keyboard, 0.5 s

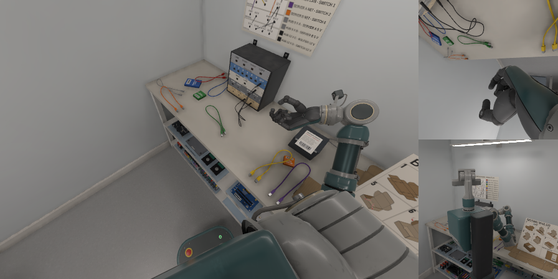R 223 352 392, -89 -26 36, -26 96 7, 13, tips 17 27 106, 17 67 108, 6 43 74, -10 40 66, -21 39 60. Base. Camera 634, 0 82 58, 100 0 0

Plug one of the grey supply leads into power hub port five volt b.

> d20 f6 w19 i7 e1 l3 x1
